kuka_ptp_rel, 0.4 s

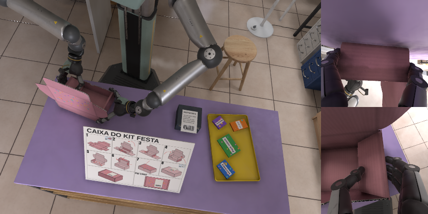R joints 81 18 -109 113 -75 -51 -88, 508 -52 882, 56 1 -83, 4 -100 2, 47, tips 0 -32 145, 23 32 147, 0 32 147, -23 33 147. L joints 64 57 -99 92 -22 30 -47, 514 144 862, 8 -83 -55, 99 10 -1, 126, tips 0 85 138, 23 -80 143, 0 -84 140, -23 -88 137. Torso joints 786. Base. Camera 907 506 1899, -44 -10 -89, -41 91 10

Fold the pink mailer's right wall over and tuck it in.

R: PTP_REL {A1 1.62, A2 -4.65, A3 -7.09, A4 -2.67, A5 1.61, A6 -0.89, A7 5.44}
R: GRIP(26.1)
R: SET_thumb({thumb_x 0.0, thumb_y 16.6, thumb_z -4.8})
R: SET_index({index_x 0.0, index_y -8.0, index_z -2.4})
R: SET_middle({middle_x 0.0, middle_y -7.7, middle_z -2.2})
R: SET_ring({ring_x 0.0, ring_y -7.6, ring_z -2.4})
L: PTP_REL {A1 0.03, A2 -0.02, A3 0.01, A4 0.07, A5 -0.03, A6 -0.10, A7 0.04}
